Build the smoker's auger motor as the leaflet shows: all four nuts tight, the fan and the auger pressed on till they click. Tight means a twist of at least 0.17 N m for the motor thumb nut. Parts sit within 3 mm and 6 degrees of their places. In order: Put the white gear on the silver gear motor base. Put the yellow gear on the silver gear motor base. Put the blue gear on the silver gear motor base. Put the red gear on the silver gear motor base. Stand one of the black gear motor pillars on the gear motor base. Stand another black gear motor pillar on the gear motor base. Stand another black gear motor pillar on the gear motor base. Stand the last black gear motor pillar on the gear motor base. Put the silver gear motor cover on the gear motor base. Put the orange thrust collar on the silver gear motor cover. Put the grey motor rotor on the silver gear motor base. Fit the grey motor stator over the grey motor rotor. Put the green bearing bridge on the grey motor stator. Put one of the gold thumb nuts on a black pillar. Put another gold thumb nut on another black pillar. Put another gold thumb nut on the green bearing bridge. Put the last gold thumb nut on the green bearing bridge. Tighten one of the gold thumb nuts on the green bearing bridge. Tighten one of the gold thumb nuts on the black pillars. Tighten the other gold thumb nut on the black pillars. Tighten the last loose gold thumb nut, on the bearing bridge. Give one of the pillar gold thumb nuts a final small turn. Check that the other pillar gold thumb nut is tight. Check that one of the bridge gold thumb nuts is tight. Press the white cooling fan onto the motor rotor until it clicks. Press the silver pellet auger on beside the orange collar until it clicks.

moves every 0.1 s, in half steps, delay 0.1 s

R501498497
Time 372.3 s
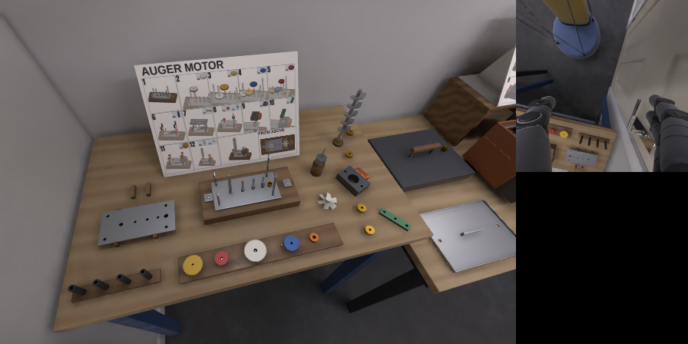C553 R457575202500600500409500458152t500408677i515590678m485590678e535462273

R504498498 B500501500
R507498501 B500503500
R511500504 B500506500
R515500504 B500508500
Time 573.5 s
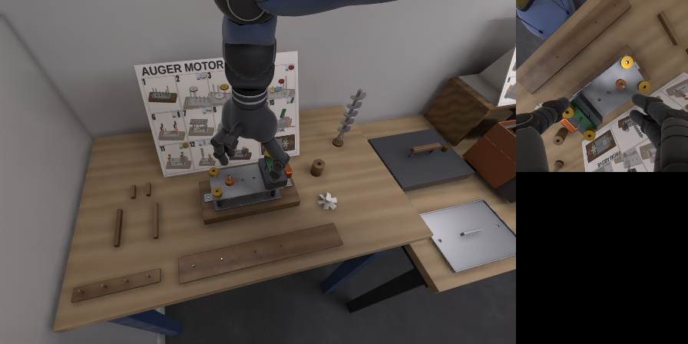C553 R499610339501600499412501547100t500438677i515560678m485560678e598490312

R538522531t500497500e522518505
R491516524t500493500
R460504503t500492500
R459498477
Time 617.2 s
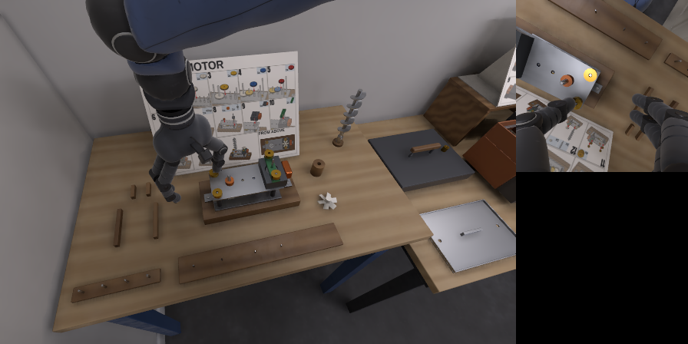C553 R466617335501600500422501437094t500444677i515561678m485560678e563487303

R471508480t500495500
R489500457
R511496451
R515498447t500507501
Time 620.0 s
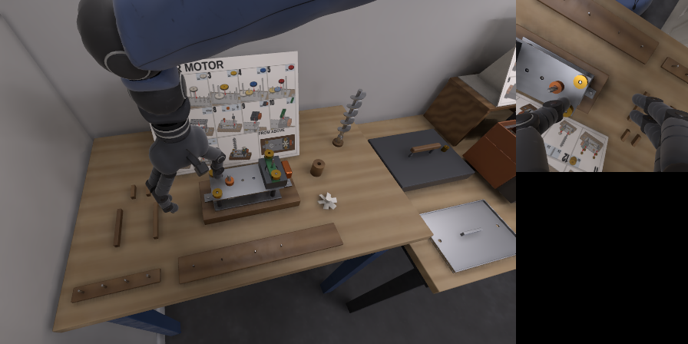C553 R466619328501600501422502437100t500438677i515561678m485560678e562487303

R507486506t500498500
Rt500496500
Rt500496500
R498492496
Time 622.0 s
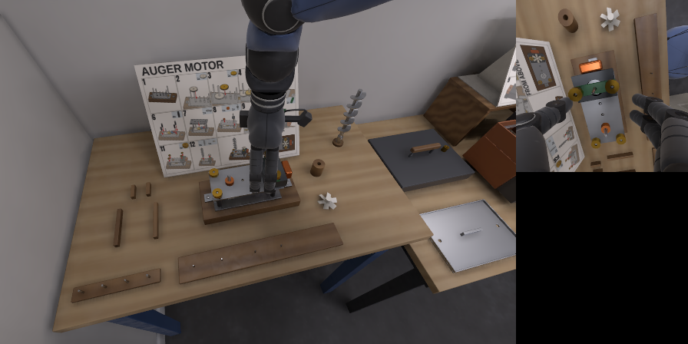C553 R505612338500600501498501400101t500437677i515561678m485560678e602480309

R547500479t500508500
R541498475t500515501
R514484496t500519502
R484472527t500518502
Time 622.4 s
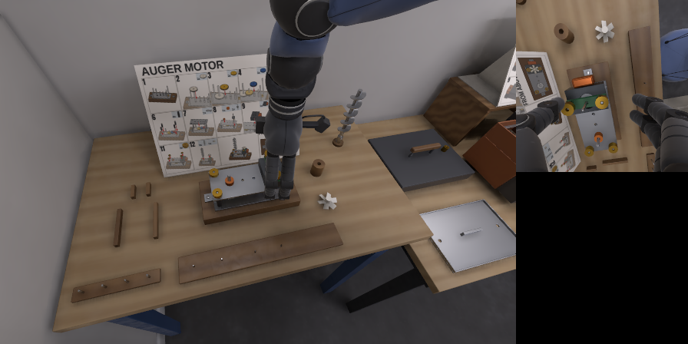C553 R514611335500600502498502400110t500428675i515561678m485560678e611479309

R454490539t500510501
R443518528t500499500
R463522497t500494500e458516504
R496510467t500493500
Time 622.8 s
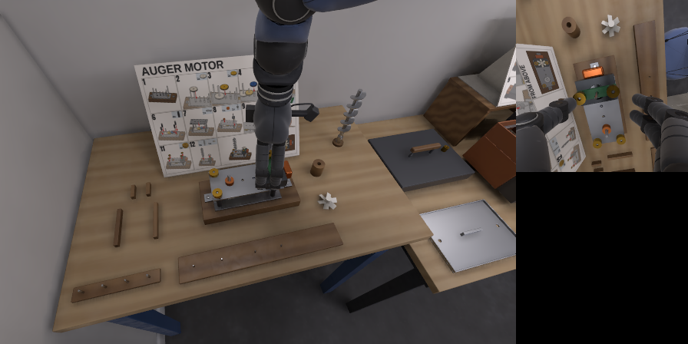C553 R506610341500600500498500400093t500444677i515561678m485560678e602480309

R526496466t500496500
R544496476
R547498477t500508500
R536496473t500515501
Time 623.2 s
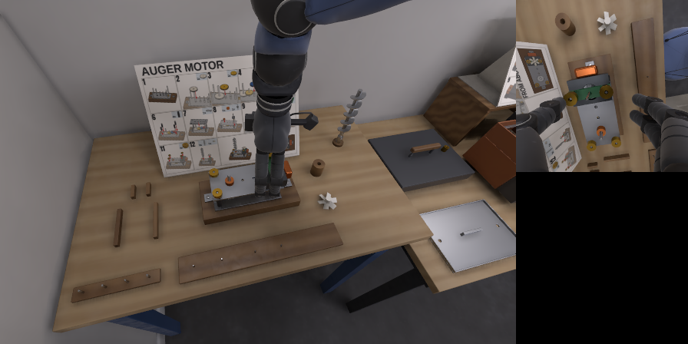C553 R509612337500600501499501400112t500426675i515561678m485560678e606479309

R511482495t500519502
R483470525t500519501
R456490540t500512500
R443518530t500499500e434520504
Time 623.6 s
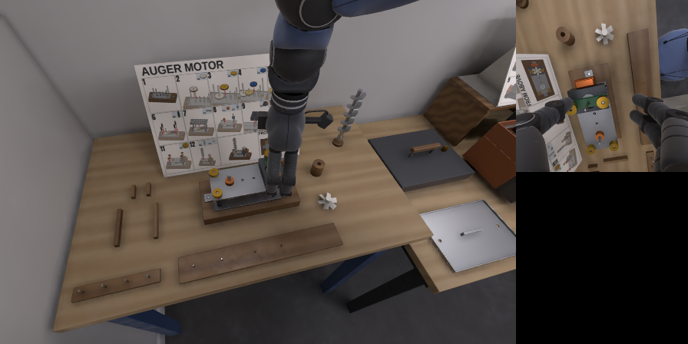C553 R512608337500600501498501400096t500442677i515561678m485560678e609478309

R463522497t500494500
R496510467t500492500
R528498465t500496500
R544496476
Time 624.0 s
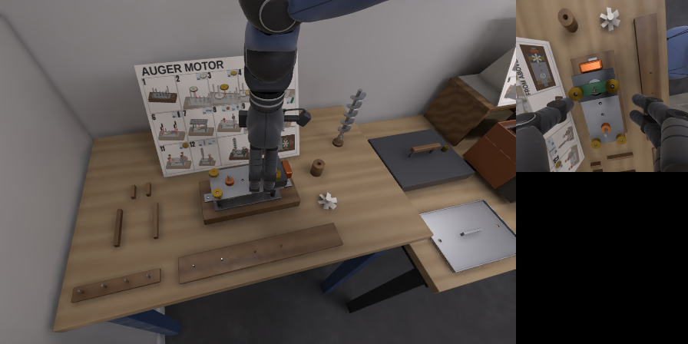C553 R505612339500600500498500400099t500438676i515561678m485560678e602480309

R547498477t500508501
R537496475t500515502
R511482495t500518502
R484472527t500517502
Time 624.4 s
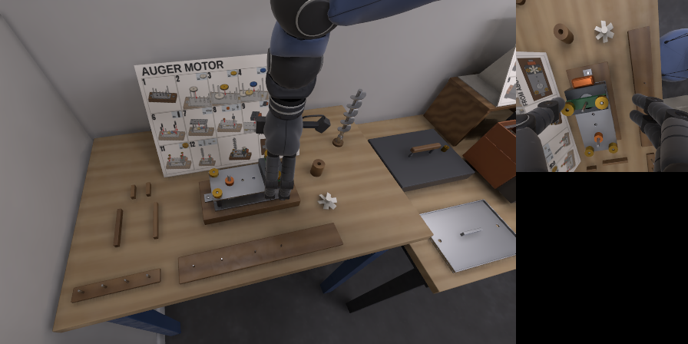C553 R514611335500600502498502400110t500428675i515561678m485560678e610479309

R456492540t500510500e447504500
R445520529t500499500
R463522495t500495500
R496508467t500494500
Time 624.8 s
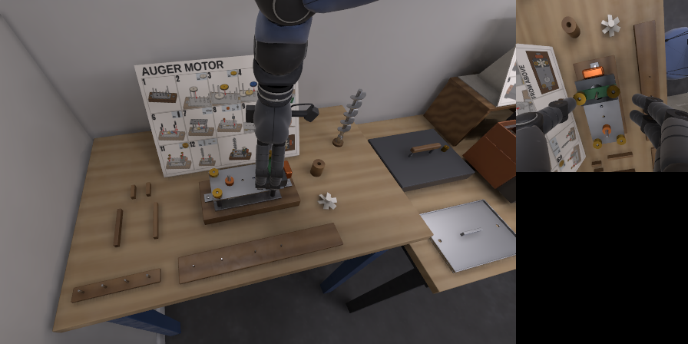C553 R506611341500600500498500400094t500444677i515561678m485560678e602480309

R528498465
R544496476
R547498477t500508500
R536494473t500515501
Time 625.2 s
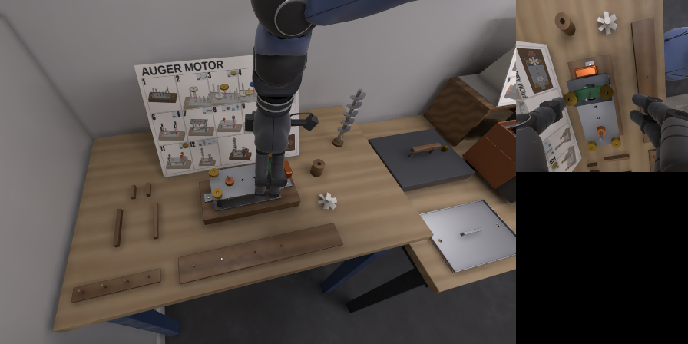C553 R509612337500600501499501400112t500426675i515561678m485560678e606480309

R511480495t500518502
R484470527t500518502
R456492540e448506502
R445520529t500499500
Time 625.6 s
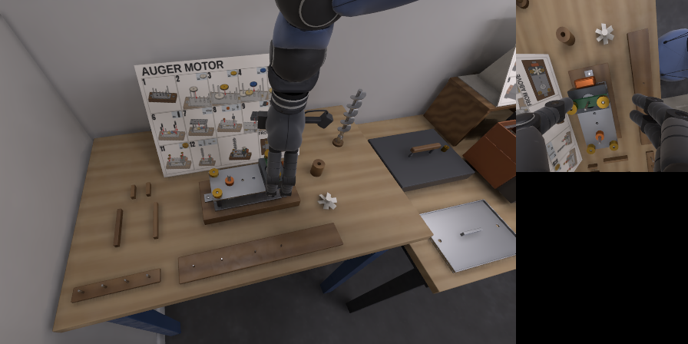C553 R512608337500600501498501400097t500441677i515561678m485560678e609478309

R463522497t500495500
R496510467t500494500
R527498463
R542494477
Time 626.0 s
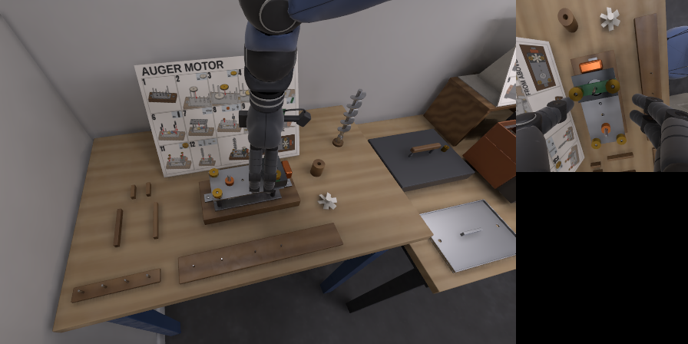C553 R505612339500600500498500400099t500438677i515561678m485560678e602480309

R547496477t500508500
R536496473t500515501
R511482495t500518501
R484472527t500518501e479490497
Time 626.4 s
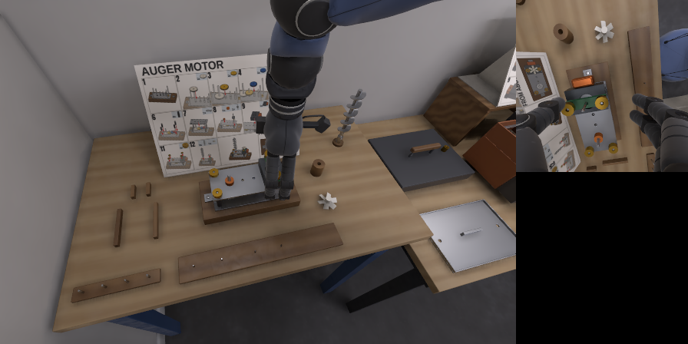C553 R514611335500600502498502400110t500428675i515561678m485560678e611479309

R456490540
R445518529t500498500
R465524496t500494500
R496510467t500494500
